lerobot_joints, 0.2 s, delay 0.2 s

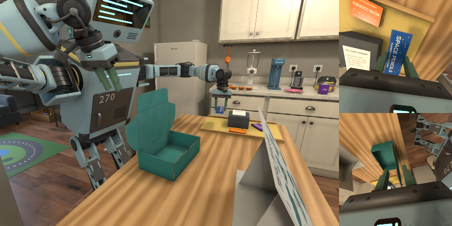R joints 135 63 -85 108 125 -93 139, 416 -255 1191, -1 41 -91, -100 -6 -1, 36. L joints 111 59 -92 79 91 -88 -55, 542 439 968, -1 -1 -100, -97 -24 1, 44. Torso joints 450. Base. Camera 860 -606 1274, -53 79 -30, 83 55 -1
{"right_j1.pos": 134.9, "right_j2.pos": 62.8, "right_j3.pos": -84.9, "right_j4.pos": 107.6, "right_j5.pos": 125.3, "right_j6.pos": -92.9, "right_j7.pos": 138.9, "right_grip.pos": 33, "left_j1.pos": 111.3, "left_j2.pos": 58.9, "left_j3.pos": -91.9, "left_j4.pos": 79.4, "left_j5.pos": 91.2, "left_j6.pos": -88.4, "left_j7.pos": -55.4, "left_grip.pos": 40, "t1.pos": 450.4, "forward.pos": 0.0, "left.pos": 0.0, "turn_left.pos": 0.0}

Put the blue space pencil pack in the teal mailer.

{"right_j1.pos": 135.0, "right_j2.pos": 62.8, "right_j3.pos": -84.8, "right_j4.pos": 107.5, "right_j5.pos": 125.3, "right_j6.pos": -93.0, "right_j7.pos": 139.0, "right_grip.pos": 33, "left_j1.pos": 114.5, "left_j2.pos": 53.1, "left_j3.pos": -91.8, "left_j4.pos": 89.5, "left_j5.pos": 93.0, "left_j6.pos": -91.2, "left_j7.pos": -42.7, "left_grip.pos": 34, "t1.pos": 449.9, "forward.pos": 0.1, "left.pos": 0.0, "turn_left.pos": 0.0}
